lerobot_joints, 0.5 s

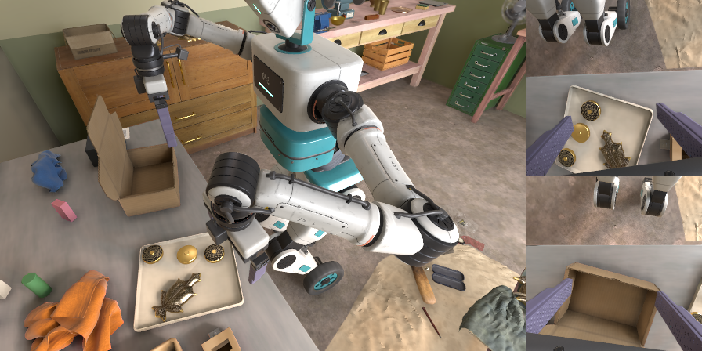R joints 113 17 -91 88 -68 97 -108, 438 -38 945, 0 0 -100, 0 100 0, 128. L joints 58 78 -38 108 104 -105 46, 377 370 877, -1 -24 -97, -25 94 -23, 128. Torso joints 220. Base. Camera 444 689 1374, -28 -68 -67, -92 39 -1
{"right_j1.pos": 113.0, "right_j2.pos": 17.4, "right_j3.pos": -90.9, "right_j4.pos": 88.1, "right_j5.pos": -68.2, "right_j6.pos": 96.5, "right_j7.pos": -108.2, "right_grip.pos": 100, "left_j1.pos": 57.9, "left_j2.pos": 78.1, "left_j3.pos": -37.8, "left_j4.pos": 108.2, "left_j5.pos": 103.6, "left_j6.pos": -105.2, "left_j7.pos": 45.6, "left_grip.pos": 100, "t1.pos": 219.6, "forward.pos": 0.0, "left.pos": 0.0, "turn_left.pos": 0.0}

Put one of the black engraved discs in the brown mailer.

{"right_j1.pos": 113.0, "right_j2.pos": 17.5, "right_j3.pos": -91.0, "right_j4.pos": 88.2, "right_j5.pos": -68.2, "right_j6.pos": 96.5, "right_j7.pos": -108.2, "right_grip.pos": 100, "left_j1.pos": 77.9, "left_j2.pos": 67.0, "left_j3.pos": -56.0, "left_j4.pos": 108.6, "left_j5.pos": 101.3, "left_j6.pos": -108.3, "left_j7.pos": 46.0, "left_grip.pos": 100, "t1.pos": 219.7, "forward.pos": 0.0, "left.pos": 0.0, "turn_left.pos": 0.0}
